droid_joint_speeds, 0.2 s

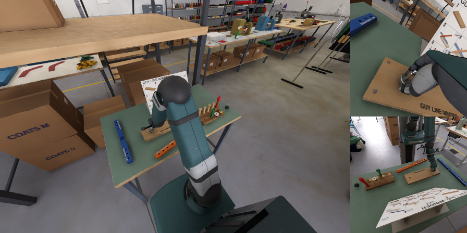R joints -6 32 123 -13 16, 570 73 46, 2 17 -99, 99 -13 0, 15, tips 13 25 125, 16 67 125, 7 44 70. Torso joints 651. Base. Head -25 47. Camera 12 138 753, 62 -29 -73, -43 -90 0

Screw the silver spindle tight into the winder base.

[0.00, 0.00, 0.00, 0.00, 0.00, 0.78, -0.007, -0.018, 0.003, 0.006, 0.019, 0.001, 0.000, 0.000, 0.000, 0.000, 0.000, 0.000, 0.00, 0.00, 0.00]
